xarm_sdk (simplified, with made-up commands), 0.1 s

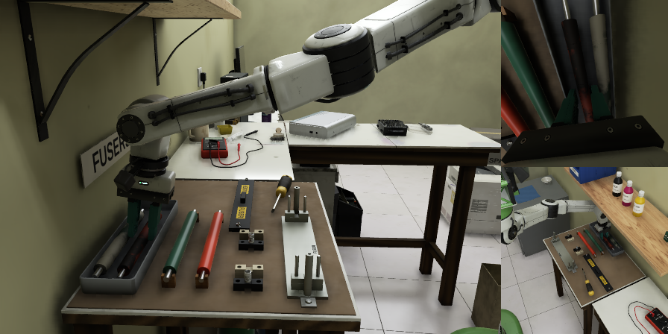R 956 162 35, 16 0 -99, 99 3 16, 27. Base. Camera 698 876 398, 7 -95 -31, -100 -7 0
arm.set_servo_cartesian([956.0, 162.1, 34.9, 171.0, 0.1, 91.6])
arm.set_gripper_position(245)
base.move(0.0, 0.0, 0.0)

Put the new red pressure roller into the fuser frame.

arm.set_servo_cartesian([947.8, 162.6, 56.5, 171.7, 0.1, 91.6])
arm.set_gripper_position(326)
base.move(0.1, 0.0, 0.0)
